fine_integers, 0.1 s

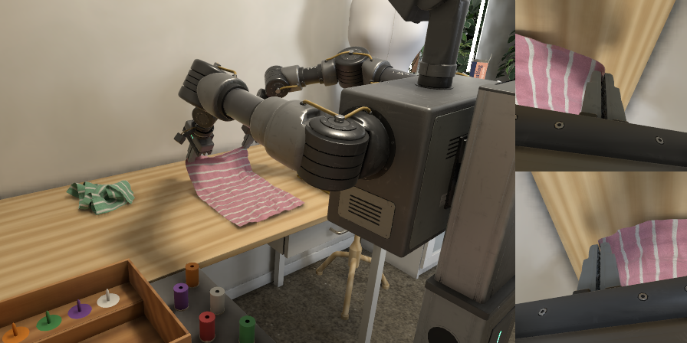R 770 -142 886, 53 -3 -85, -85 5 -53, 2. L 769 90 888, 52 -3 -85, 85 -5 53, 3. Base. Camera -348 790 1392, 69 -61 -39, -65 -76 4
77032,-14211,88632,-18582,19669,-5587,182,76916,8963,88771,19587,18437,5219,290,0,0,0

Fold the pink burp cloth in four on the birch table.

74750,-13846,90810,-18636,19711,-5545,0,74750,9248,90949,19620,18476,5152,521,-9,0,0
